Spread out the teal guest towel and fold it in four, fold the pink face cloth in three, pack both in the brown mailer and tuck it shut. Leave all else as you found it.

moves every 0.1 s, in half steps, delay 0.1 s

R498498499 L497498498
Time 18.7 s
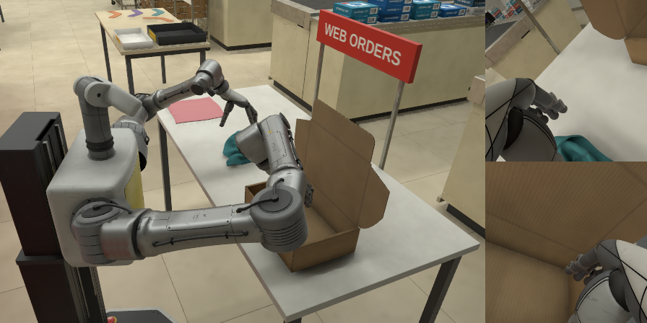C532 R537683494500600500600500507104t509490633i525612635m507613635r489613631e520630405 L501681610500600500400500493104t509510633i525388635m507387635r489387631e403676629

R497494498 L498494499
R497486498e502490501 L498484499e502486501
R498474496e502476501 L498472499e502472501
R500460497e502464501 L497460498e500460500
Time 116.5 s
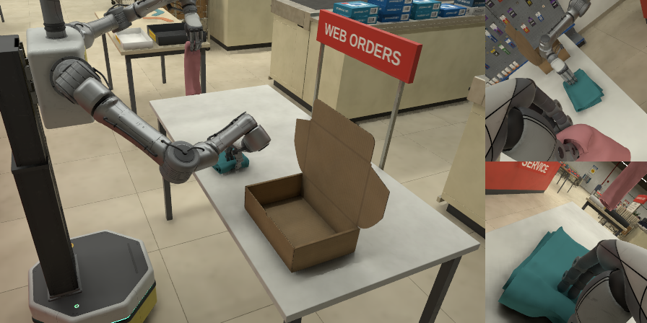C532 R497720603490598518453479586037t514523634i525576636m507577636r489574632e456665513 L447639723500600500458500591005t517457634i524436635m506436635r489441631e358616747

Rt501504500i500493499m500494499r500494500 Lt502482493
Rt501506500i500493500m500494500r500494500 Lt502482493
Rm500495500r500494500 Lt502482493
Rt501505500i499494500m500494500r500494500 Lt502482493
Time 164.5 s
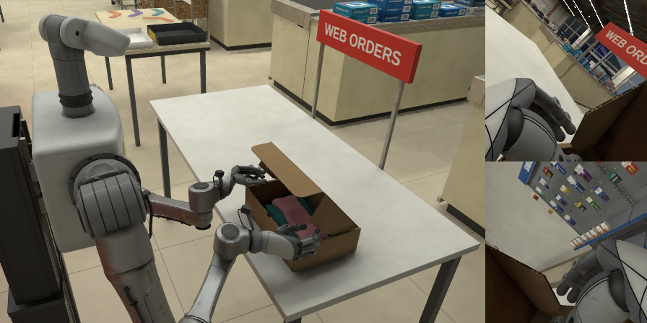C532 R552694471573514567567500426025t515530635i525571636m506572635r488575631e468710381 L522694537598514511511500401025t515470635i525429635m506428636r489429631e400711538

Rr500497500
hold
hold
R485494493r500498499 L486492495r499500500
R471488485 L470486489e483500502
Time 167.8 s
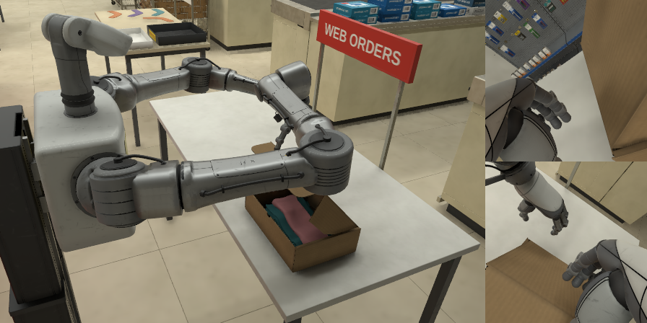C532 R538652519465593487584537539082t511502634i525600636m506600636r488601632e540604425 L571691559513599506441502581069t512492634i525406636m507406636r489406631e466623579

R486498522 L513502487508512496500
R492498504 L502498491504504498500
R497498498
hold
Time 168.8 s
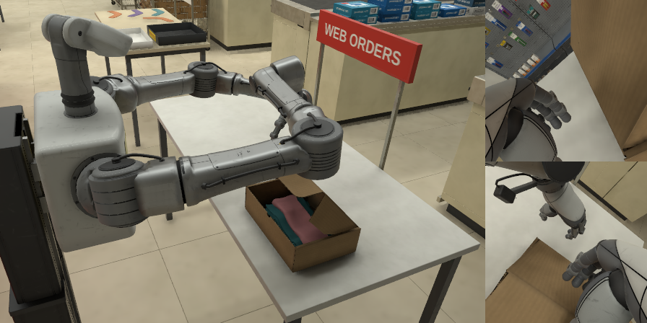C532 R536652522465592484584539538082t511502634i525600636m506600636r488601632e538603429 L573691558515598509446500584069t512492634i525406636m507406636r489406631e469623576

hold
R500502497t500502500i500499500m500499500r500498500 L497506490
R500508497i500501500 L498518483
R497518498t500512500i500495500m500496499 L498534470
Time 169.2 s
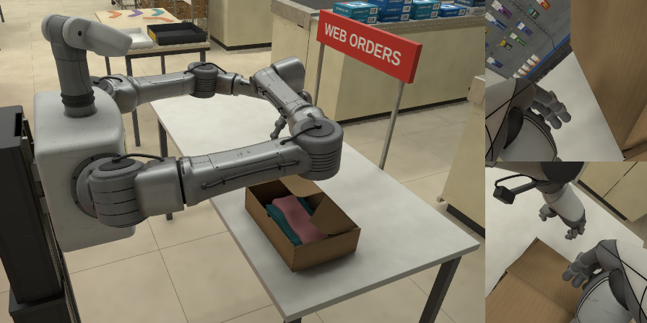C532 R536653522465592484584539538080t511503634i525600636m506599636r488599631e538604429 L573693557515599509446500584069t512492634i525406636m507406636r489406631e469624576

R497526498t500501500i500499500m500499500 L498546460
R497532498t500506500i500497500m500498500 L496556454e513530480
R498532496t499495499i500501499m500501500 L494554455e513526480
R497532498502500497500 L487534465
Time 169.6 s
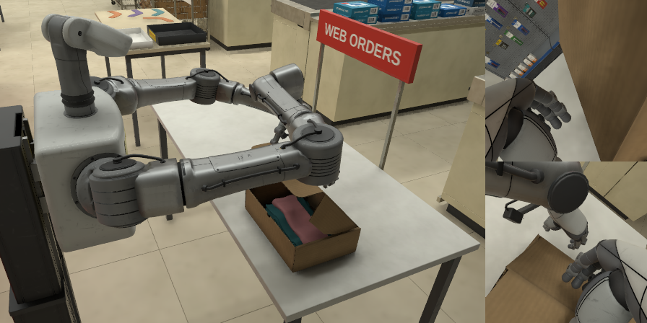C532 R536659522465592484584539538072t512508634i525597636m506597635r488599632e539608429 L573704549514599509446500584069t512492634i525406636m507406636r489406631e470629574

R492532497503500492500t500498500i500501500m500498500r500499500 L481516475
R483534492508500481500t500502500i500499500m500499500r500497500 L483502489
R477534487512500471500t500508500i500495500m500498500 L489498494
R474534485517500465500t501516500i500492500m500497500
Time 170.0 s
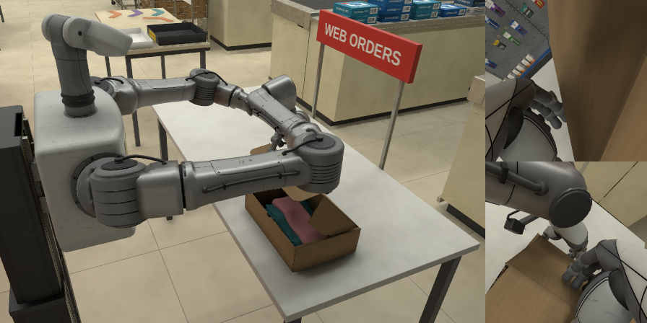C532 R534666521476597489588526540074t511506634i525596635m506596635r488596631e540612427 L570706546515598509446500584069t512492634i525406636m507406636r489406631e469629575

R475534486518500464500t501524499i500488500m500494500r500495500
R477534487515500464500t501518499i500491500r500495500
R477534490514500465500t500509499i500492500m500493500r500495500
R482532491516500467500t499502500i500496500m500497500r500494500e499528502
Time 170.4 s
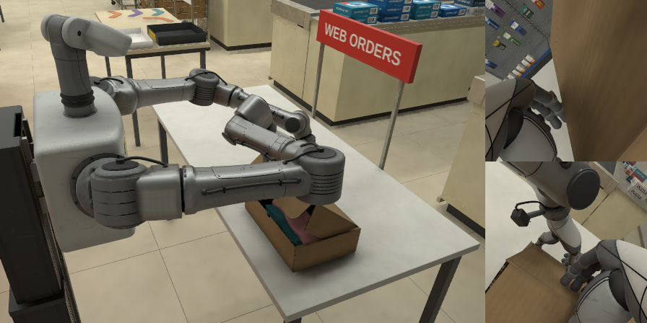C532 R531673519502600501591498541056t513517634i525589635m506591635r489591631e540617425 L570706546515598509446500584069t512492634i525406636m507406636r489406631e469629575

R485532493516500467500t498502500r500494500
R489530494515500468500t498504500
R492528497515500468500t500505500
R495526496515500468500t500506499
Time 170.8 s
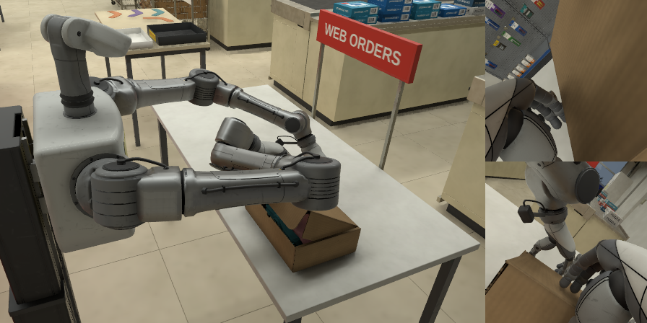C532 R529678518524596512588473540056t513515634i525586635m506589635r489585632e539624427 L570706546515598509446500584069t512492634i525406636m507406636r489406631e469630575

R495526496515500468500t500506499
R497524498513500470500t500506499e490528520
R497524498512500471500t500506500
R498524496511502476500t500506500
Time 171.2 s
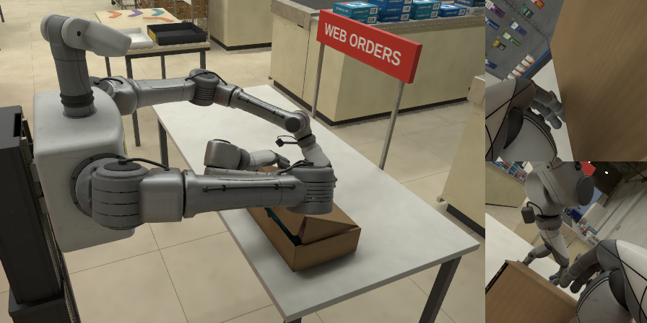C532 R528682518543588520580452537056t513515634i525586635m506589635r489585632e537629430 L570706546515598509446500584070t512492634i525406636m507406636r489406631e469629575

R498526496510502477500t500506500
R500522497509500482500t500506500
R497522498507500485500t500506500
R497522498505502486500t500506500 Li501500500
